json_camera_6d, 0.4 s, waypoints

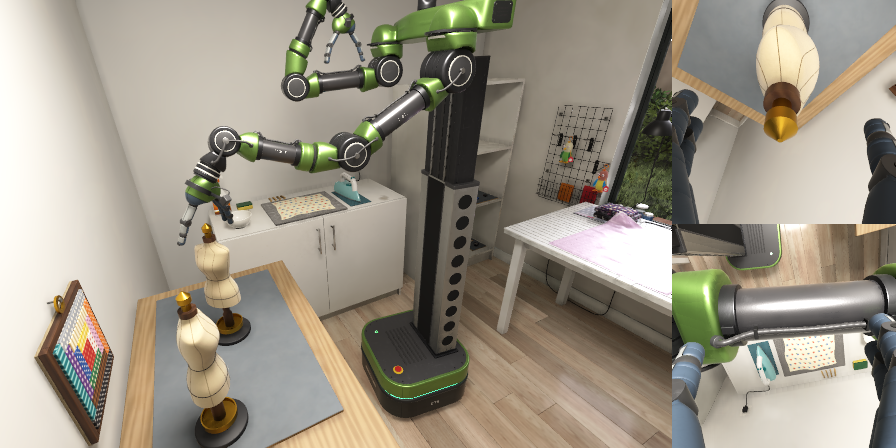R 34 -653 1295, 5 90 43, -96 17 -24, 126, tips 0 -75 146, 12 74 147, -12 74 147. L -349 11 884, -15 83 53, -53 39 -75, 126, tips 0 75 146, 12 -74 147, -12 -74 147. Base. Camera 1599, -5 -90 -43
{"right": {"position": [0.034, -0.653, 1.295], "rotation": [0.289, 0.402, -0.869, -0.956, 0.169, -0.240], "gripper": 0.126, "thumb": [0.000, -0.075, 0.146], "index": [0.012, 0.074, 0.147], "middle": [-0.012, 0.074, 0.147]}, "left": {"position": [-0.349, 0.011, 0.884], "rotation": [0.836, 0.392, -0.384, -0.529, 0.389, -0.754], "gripper": 0.126, "thumb": [0.000, 0.075, 0.146], "index": [0.012, -0.074, 0.147], "middle": [-0.012, -0.074, 0.147]}, "base": [0.000, 0.000, 0.000]}

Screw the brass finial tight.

{"right": {"position": [0.035, -0.653, 1.295], "rotation": [0.289, 0.403, -0.868, -0.956, 0.168, -0.241], "gripper": 0.126, "thumb": [0.000, -0.075, 0.146], "index": [0.012, 0.074, 0.147], "middle": [-0.012, 0.074, 0.147]}, "left": {"position": [-0.346, -0.025, 0.869], "rotation": [0.837, 0.394, -0.380, -0.526, 0.386, -0.758], "gripper": 0.126, "thumb": [0.000, 0.075, 0.145], "index": [0.012, -0.073, 0.147], "middle": [-0.012, -0.074, 0.147]}, "base": [0.000, 0.000, 0.000]}
